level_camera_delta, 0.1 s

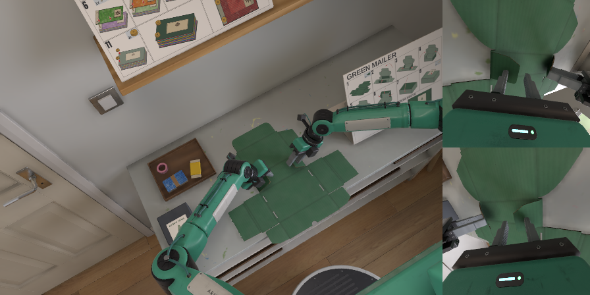R 118 1138 550, -44 86 -24, 76 50 41, 36. L 7 1140 490, 44 87 23, 76 -49 42, 36. Base. Camera 1186, -12 87 48, 99 14 0

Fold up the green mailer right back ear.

R493514496500500500499 L507514504500500500499 B500500500
